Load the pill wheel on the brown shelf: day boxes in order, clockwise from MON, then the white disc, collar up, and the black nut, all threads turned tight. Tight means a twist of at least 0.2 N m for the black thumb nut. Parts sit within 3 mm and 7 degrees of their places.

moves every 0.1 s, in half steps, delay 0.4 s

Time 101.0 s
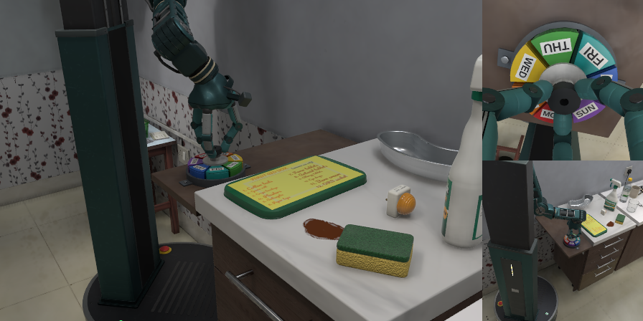C522 R483591500499600500402499478024t500481652i519511652m482510652e456513558

R500502500497574500500i487491493m513494494
R500502500497542500500i487491493m513494494
Ri487490493m513494494
Ri487490493m513494494
Ri487490493m513494494
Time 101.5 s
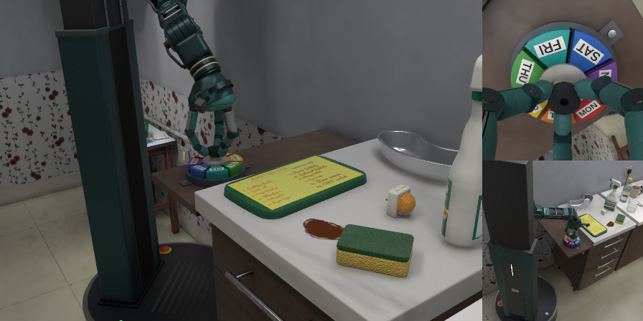C522 R483591499499600501429499570024t500481652i519511652m482510652e454515573

Rt500506497i492494496m508496496
R499502501500496500500t500501500i499499500m501499500
R497502500500492500500t500499500i501500500m499500500
R497502500500490500500t500499500i501501500m499501500
R496502501499476501500t500498500i501501500m498501500
R499502501499444501500t500498500i502501500m498501500
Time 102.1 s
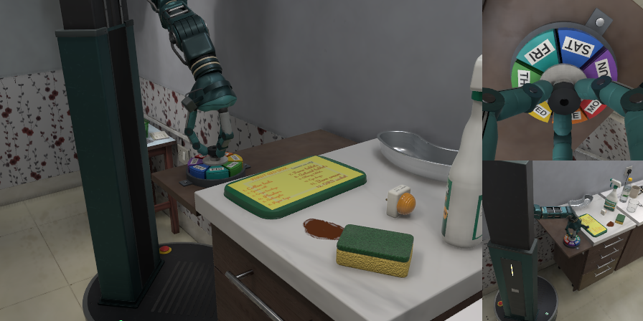C522 R483591499500600500443500582025t500480652i519511652m482510652e454515574

R499502501500418500500t500496500i503502500m497502500
R499500499500400500500i502501500
R500498497499386499500t500497499
R501498496499378499500t500500499
R500498497500376500500t500499500
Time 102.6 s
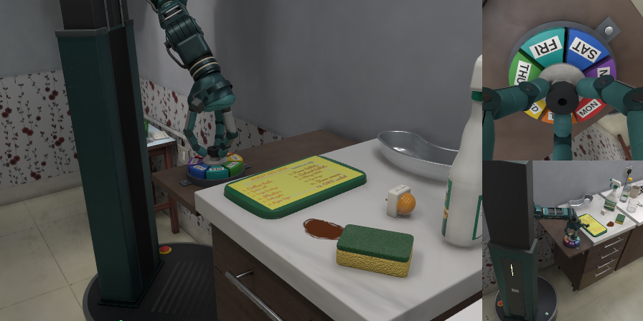C522 R483591500499600501422499562031t500477653i521512652m480512652e454515573

R500498497500376500500
R500498497501378501500
R500498500501378501500
R500498500501376501500
R500500500501378501500
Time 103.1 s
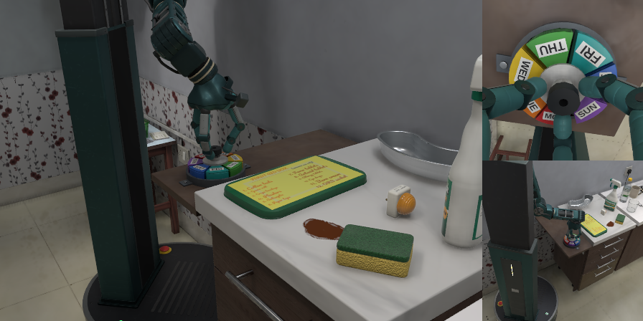C522 R483591500500600499407499464036t500474652i523513652m477513652e456513558

R501500499501378501500
R501498501500378500500
R501498501500378500500
R501500501500378500500
R501500501501378501500
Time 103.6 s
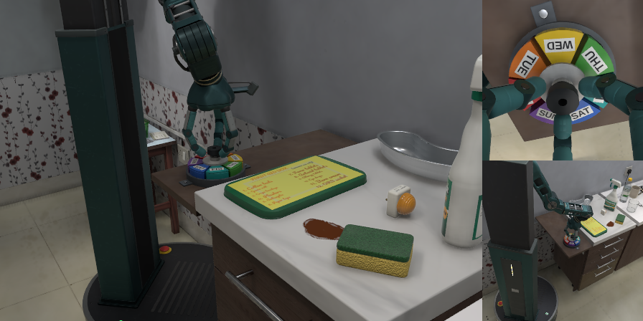C522 R483591499500600499490499401036t500473652i523513652m477513652e463507541

R500500500500378500500
R500500500499378501500
R500500503499378501500
R500498503499378501500
R499498501500378500500
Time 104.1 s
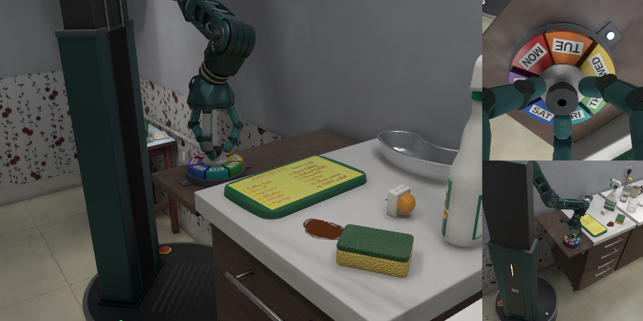C522 R483590499501600500584500446036t500473652i523513652m477513652e470506543

R499500501500376500500
R499500501500378500500
R499500501499378499500
R500500500499388499500
R500500500499402499500
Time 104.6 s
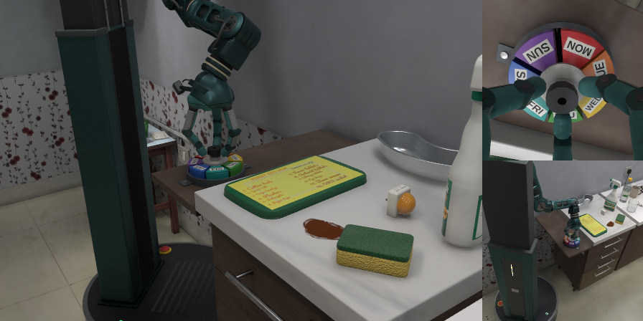C522 R483590499500600501580499560036t500473652i523513652m477513652e463514562

R500500500499416499500
R500500500499444499500
hold
hold
hold
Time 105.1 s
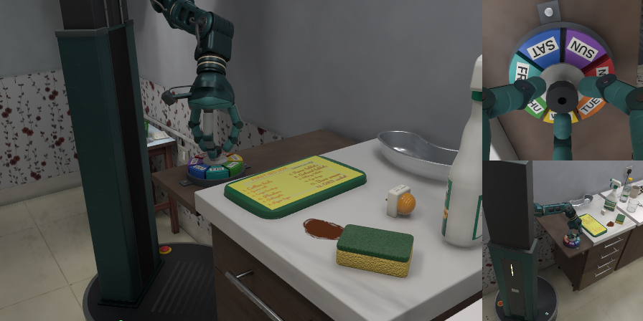C522 R483590499500600501505499600036t500473652i523513652m477513652e456515573

R500500500500508500500t500504500i496498500m504498500
R499500501500520500500
R500500500500548500500t500504500i496498500m504498500
R500500500500574500500t500504500i496498500m504497500
R500500500501592501500t500499500i496498500m504497500
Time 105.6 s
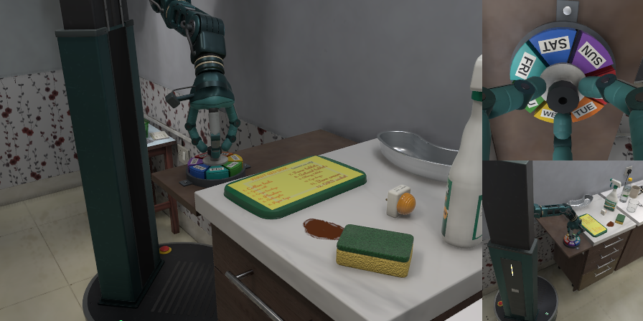C522 R483590499500600500488500599036t500473652i523513652m477513652e454515575

R500502500501606501500t500499500i498499500m500500499
R500502500500618500500t500504498i496497498m506497497
R499500499500624500500t500510496i491495495m511494494
R500500497500624500500t500512495i487492492m515491492
R500500500501622501500t500511496i487493493
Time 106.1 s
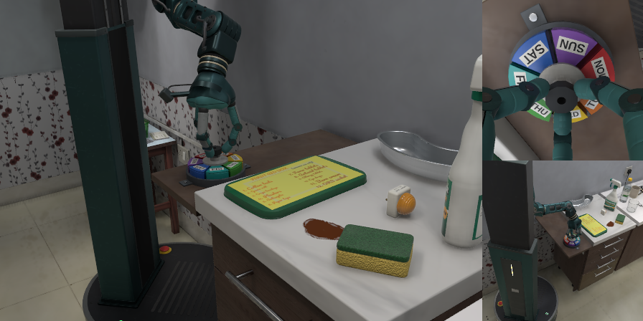C522 R483590500500600501544499590028t500476653i518510653m481511653e457515571

R500498500501622501500
R499498499503624500500m514492493
R499500499501624499500
R499498501500622500500
R499498501500622500500
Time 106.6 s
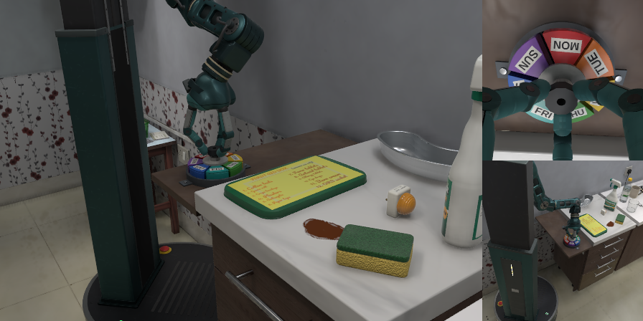C522 R483590499500600499600500502025t500478652i517510652m482511652e467511555

R499500501501622499500
R499500501501624499500
R499498501500622500500
R499500501500622500500
R500500503499622499500
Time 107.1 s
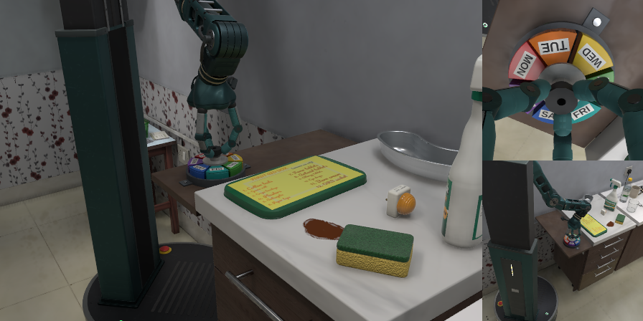C522 R483591499500600499537499407025t500479652i517510652m482511652e468505539

R500500503499624499500
R500500503499624499500
R500500503499624499500
R501500501497624500500
R501500501497622500500
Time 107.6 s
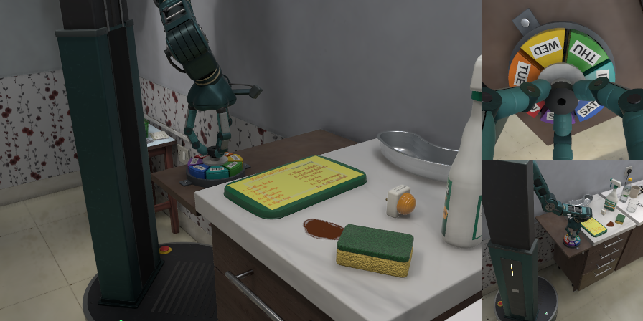C522 R483591499499600500434500425025t500479652i517510652m482511652e459509547

R501500501497622500500
R501500501497618500500i487494494m515493493
R501498501497606500500i487494494m515493493
R501500501499594501500i487494494m515493493
R503500500496570501500i487494494m515493494
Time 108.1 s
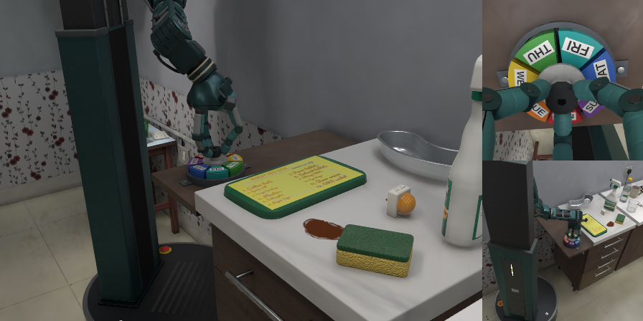C522 R483591499500600501403499525025t500479652i517510652m482510652e455515566

R501498499496536501500i487494494m514494494
Ri486494494m515494494
Ri486494494m514494493
Ri487494494m515494493
R501500499499496501500t500505498i493497497m508497497
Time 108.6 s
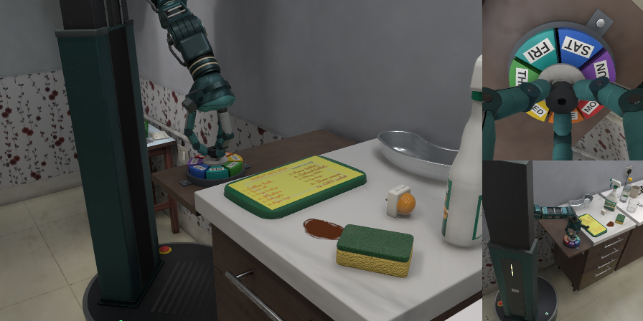C522 R483591500500600501443499582025t500478652i517510652m482510652e454515574

R501500499499494501500t500499500i499500500m500500501
R501498499497492500500i501500500m499500500
R501500499497490500500t500498500i501501500m499501500
R500500500500470500500t500498500i501501499m498501499
R499500499501438501500t500497500i502501500m497501500
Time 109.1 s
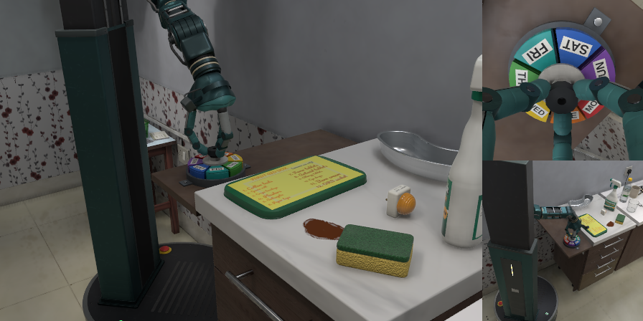C522 R483591500500600501442499581026t500478652i518510652m482511653e454515574

R500500497500414500500t500497500i503502500m497502500
R500500497499396499500t500499500
R500500497499384499500
R500500497500380500500m499501500
R501500499500378500500
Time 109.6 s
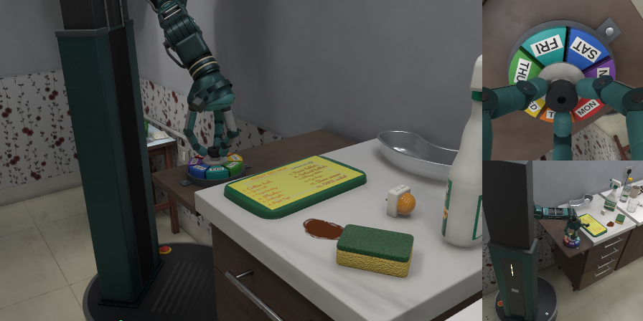C522 R483591500499600501415499552033t500474652i521512652m479512653e455515571

R500500500500378500500t500499500
R500498500501378501500i501500500
R500498500501376501500
R500500500501376501500
R500500500501378501500
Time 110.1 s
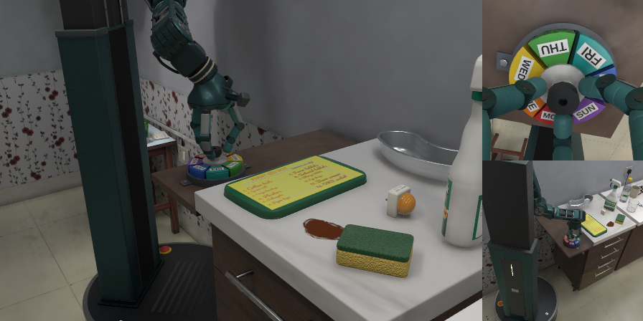C522 R483591499500600499408500460036t500474652i523513652m477513653e456513557

R500500500500380500500
R500500500500378500500
R501500501500378500500
R501498501500378500500
R501498501499378501500
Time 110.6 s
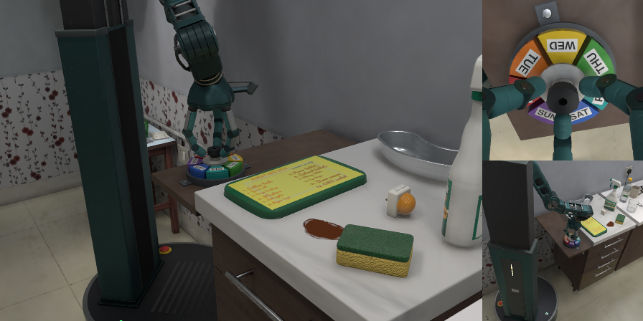C522 R483591499500600500494500400037t500473652i523513653m477513653e463507541

R501500501499376501500
R500500500499378501500
R500500500500378500500
R499500501500378500500
R499500501499378501500
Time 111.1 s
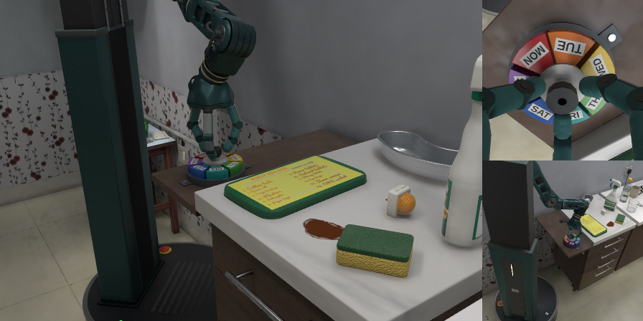C522 R483590499501600500591499459037t500473652i523513653m477513653e470508546

R499500501499378501500
R500500503500378500500
R499502501499380499500
R499502501499392499500
R499500501499404499500
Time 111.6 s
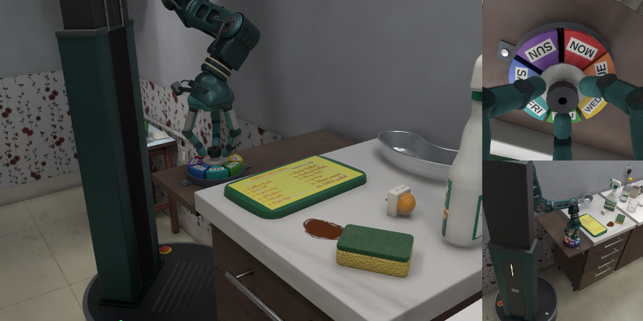C522 R483590499500600501584500554037t500473652i523513653m477513653e464513560

R500498500499418499500
R499500499499452499500
R499500499500482500500
hold
hold
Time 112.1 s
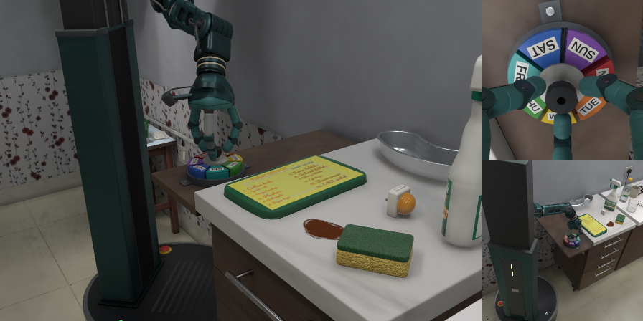C522 R483590500500600500495500600037t500473652i523513653m477513653e455515574

R500500500500510500500t500503500i497498500m503498500
R500500500500522500500t500505500i496497500m505497500
R501502501500548500500
R501502501500574500500t500505500i495497500m505497500
R500500500500592500500t500500501i495497500m505497500
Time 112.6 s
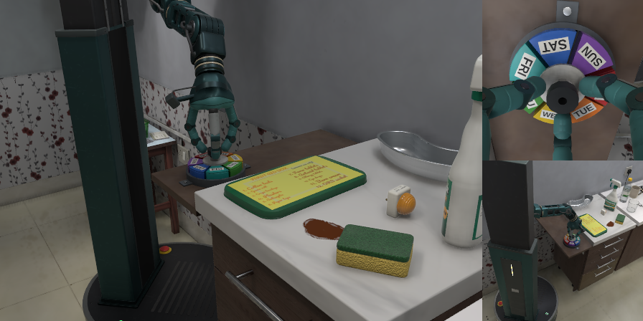C522 R483590499500600500488500599037t500473652i523513653m477513653e454515575

R500500500500608500500i498499500m500500499
R500502500500618500500t500505498i495497497m506496497
R499502499501622501500t500510496i491495495m511493494
R499500499501622501500t500513494i487492493m516491492
R500500500501624501500m515491492
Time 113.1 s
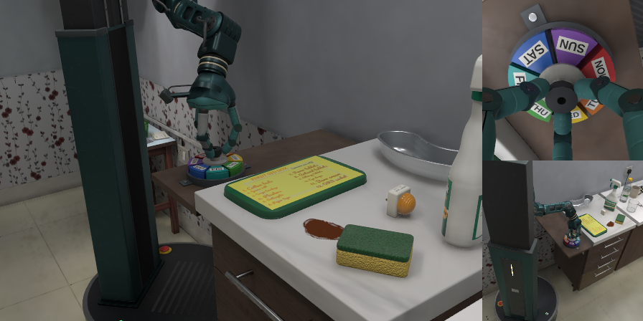C522 R483590500501600500544499590027t500477653i518510653m482511654e457515571

R500500500501624501500t500511495
R499498501501622499500
R499498501501622499500
R499500501501622501500
R499500501501622501500
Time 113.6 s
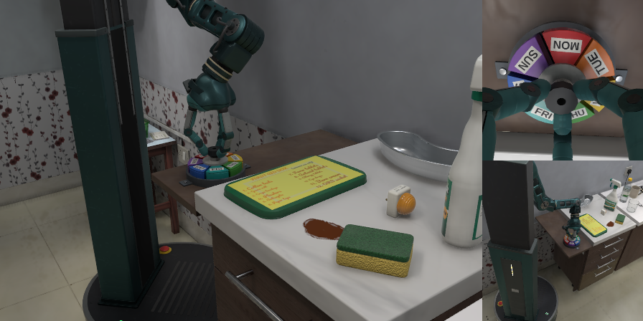C522 R483591499500600500599500490024t500478652i517510652m483510652e469510551

R499498501500622500500
R499498501501624499500
R500500503501622499500
R500500503499622499500
R500498503499622499500
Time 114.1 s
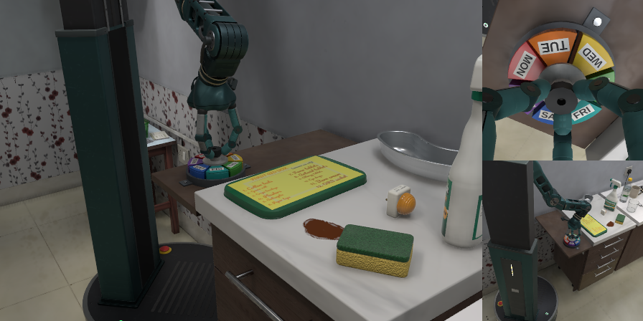C522 R483591499500600499546500411024t500479652i517510652m483510652e469505540

R500498503499624499500
R501500501499624499500
R501500501497622500500
R501500501497622500500m513491493
R501500501497622500500
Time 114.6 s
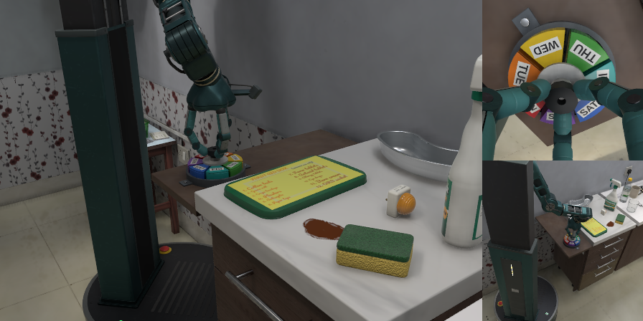C522 R483591499500600500442500418024t500479652i517510652m483510652e461508543

R501500501497624500500
R501500501497618500500
R503498500497606500500
R501498501497594500500
R501498499496570501500m513491493
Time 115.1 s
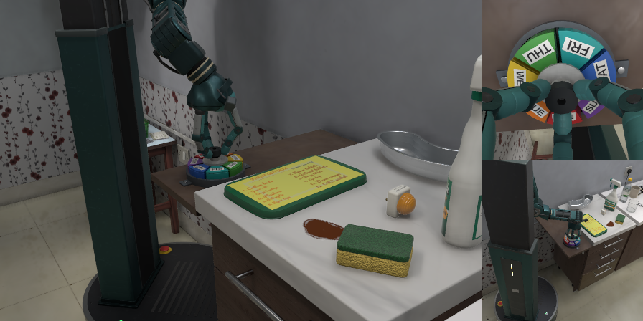C522 R483591499499600501401499514024t500479652i517510652m483510652e456514562

R501498499496534501500m513491493
Rm513491493
Rm513491493
Rm513491493
Rt500506498i494496497m506495497
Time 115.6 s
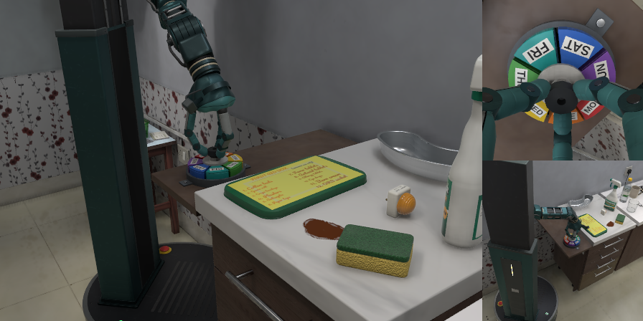C522 R483591500500600501442499581024t500478652i517510652m483510652e454515574

R501498499499496501500t500499500i499500500m501500500
R501498499499492501500i501500500m499500500
R501498499497488500500t500498500i501501500m499501500
R500500497499470501500t500498500i501501500m498501500
R499500499499438501500t500497500i502501500m498501500
R500500497500414500500i503502500m497502500
R501500496499396499500i502501499
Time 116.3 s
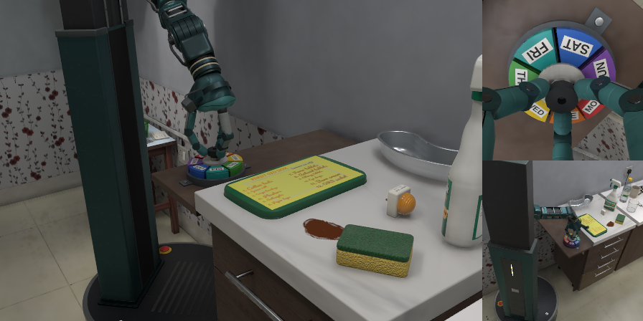C522 R483591500500600501440499580028t500477653i519511653m482511653e454515574

R500500497500384500500i502501500m498501500
R500498497500380500500i501501500m498501500
R500498497500378500500
R500500500500376500500
R500500500503376500500
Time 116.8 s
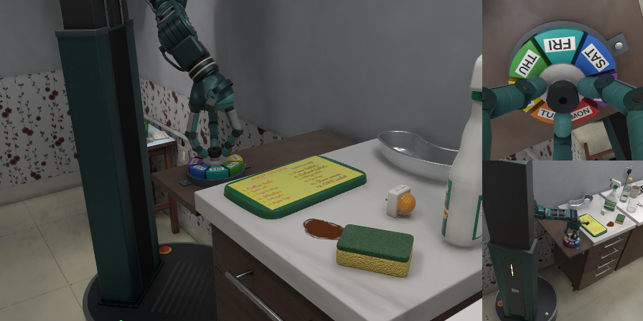C522 R483591500499600500406499535034t500474653i522513653m479512653e455515568

R500500500501378501500
R500498500501376501500
R500500500501378501500
R501498499500378500500
R501500501500378500500
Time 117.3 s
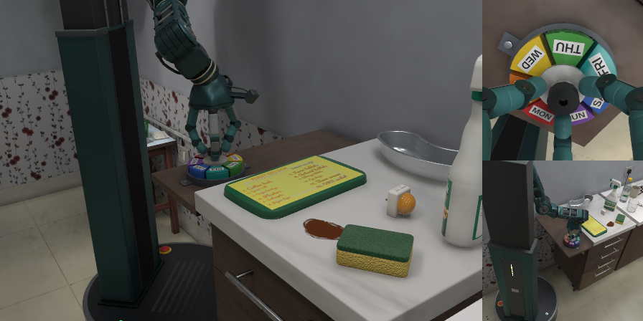C522 R483591499500600499426500433036t500474653i523513653m477513653e458510549

R501500501500376500500
R501500501500378500500
R500500500499378501500
R500500500499378501500
R501500501499378501500
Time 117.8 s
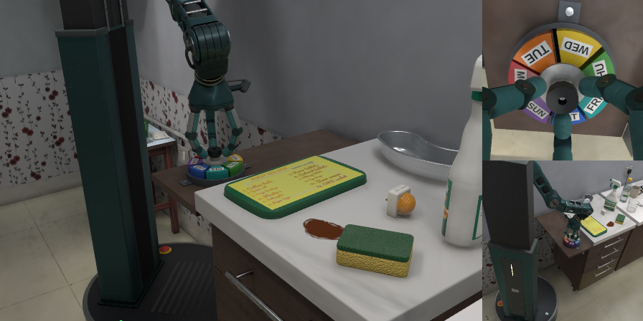C522 R483591499501600500537499407036t500474653i523513653m477513653e468505540

R500500503500378503500
R499500501499378501500
R499500501500378500500
R499500501500378500500
R499500501500378500500
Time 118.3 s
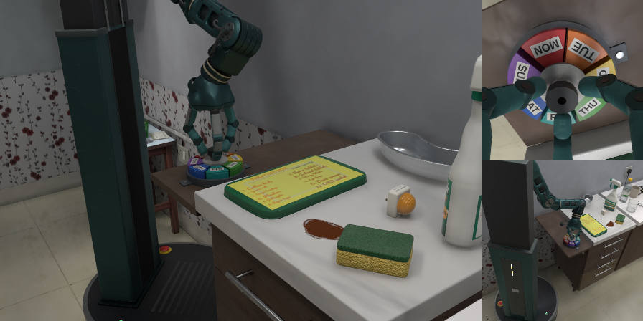C522 R483591499501600500598499480036t500474653i523513653m477513653e469509549

R499500501499380499500
R500500503499392499500
R500500500499404499500
R500500500499418499500
R499500499499450499500
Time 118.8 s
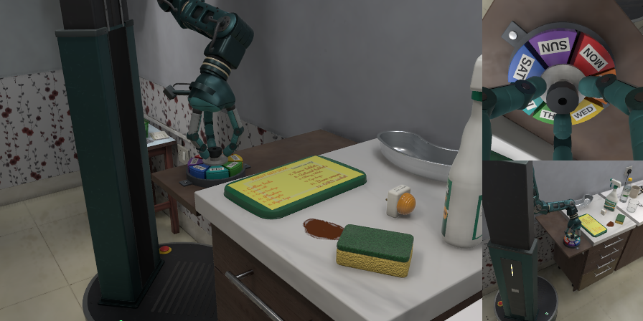C522 R483591499500600501553499585036t500474653i523513653m477513653e458515569

hold
hold
R500500500500502500500t500501500i499500500m501499500
R500500500500508500500t500505500i495497500m505497500
R500500500500520500500
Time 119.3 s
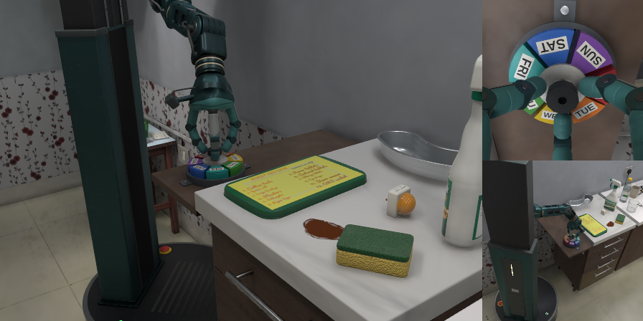C522 R483591499500600500488500599036t500474653i523513653m477513653e454515575

R500500500500548500500t500505500i495497500m505497500
R500500500501574501500t500506500i499500500m505497500
R501500501501592501500t500503498i496498498m504498498
R501502501500608500500t500509496i488493494m512493494
R500502500500620500500t500515492i480488489m519489488
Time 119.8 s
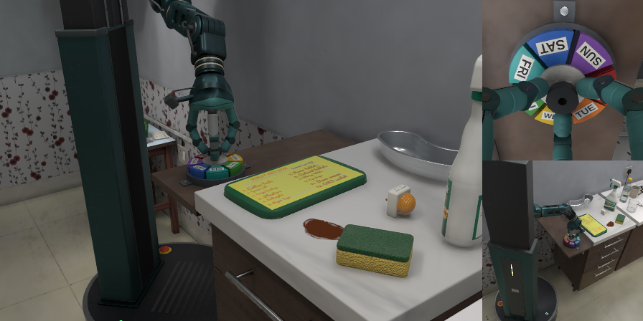C522 R483591499500600500494500600029t500477653i520511653m480511653e454515574

R500500500500622500500t500518491i478487487m521488487
R500500500501622501500i479488488
R500498500501624501500
R500498500501622501500
R500498500500622500500
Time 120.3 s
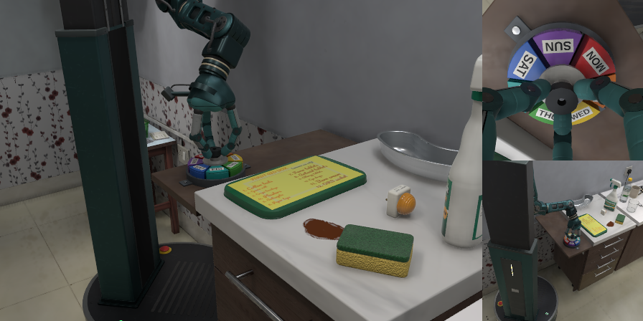C522 R483591499501600500571499571025t500479652i518510652m483510652e461514565

R500498500500624500500
R500498500501622499500
R499498501501622499500
R499498501500622500500
R499498501500622500500
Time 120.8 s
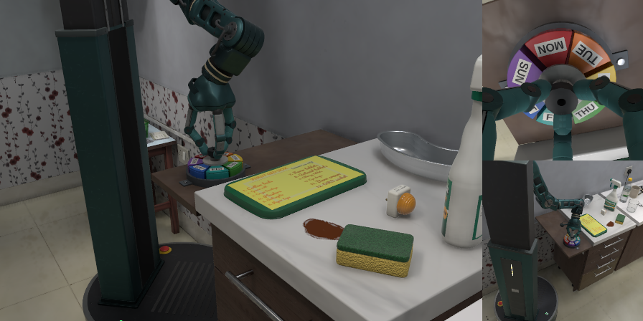C522 R483591499500600499595500469024t500479652i517510652m483510652e470508548

R499498501501624499500
R499498501501622499500
R499500501500622500500
R500500503499622499500
R500498503497622500500
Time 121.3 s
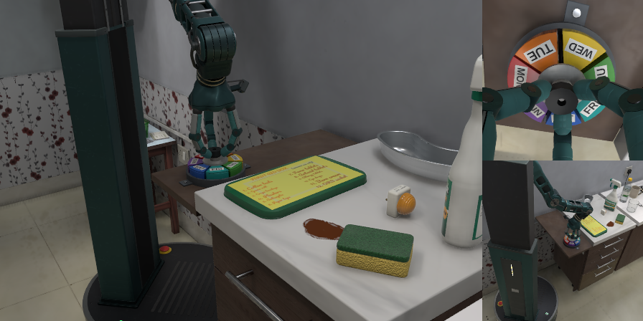C522 R483591499500600499515499401024t500479652i517510652m483510652e466505539

R500498503497624500500
R501500501499624499500
R501500501499622499500
R501498501497622500500
R501498501499618501500
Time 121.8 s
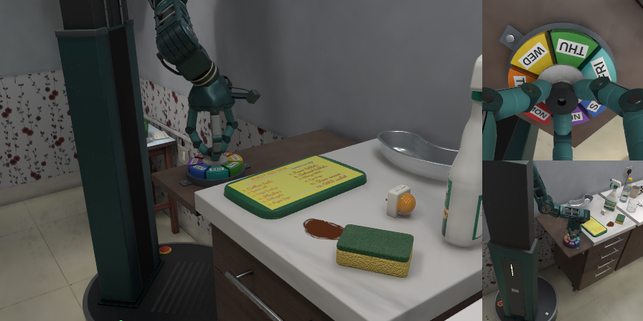C522 R483591499499600500413499451024t500479652i518510652m483510652e457512554

R501498501497604500500
R501498501496590501500
R501498501496570501500
R501498499497538500500
R501498499497512500500
